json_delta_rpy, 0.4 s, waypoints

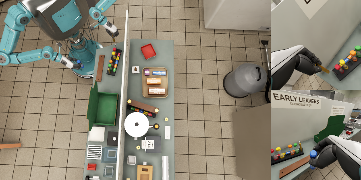R 374 -172 204, 13 61 -78, 98 -22 0, 17, tips 15 28 124, 24 60 125, 6 61 125. L 409 150 238, 3 -2 -100, -89 -46 -2, 3, tips 14 -37 125, 25 -53 126, 6 -56 125. Base. Camera 1047 -266 1504, -17 18 -97, 72 70 0

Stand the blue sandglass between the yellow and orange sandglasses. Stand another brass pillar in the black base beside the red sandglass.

{"right": {"position": {"x": -38.1, "y": 145.6, "z": -32.6}, "rotation": {"roll": -1.0, "pitch": 1.3, "yaw": 18.1}, "grip": 0.03, "thumb": {"thumb_x": 1.4, "thumb_y": 13.7, "thumb_z": -3.7}, "index": {"index_x": -0.7, "index_y": -6.8, "index_z": -1.9}, "middle": {"middle_x": -0.2, "middle_y": -4.6, "middle_z": -1.7}}, "left": {"position": {"x": 13.3, "y": -3.9, "z": -5.6}, "rotation": {"roll": -0.2, "pitch": -0.5, "yaw": -3.7}, "grip": 0.00, "thumb": {"thumb_x": 2.8, "thumb_y": -14.8, "thumb_z": -5.1}, "index": {"index_x": -3.4, "index_y": 9.9, "index_z": -4.1}, "middle": {"middle_x": -0.4, "middle_y": 6.9, "middle_z": -3.2}}, "base": {"forward": -0.1, "left": 0.3, "turn_left": 0.0}}
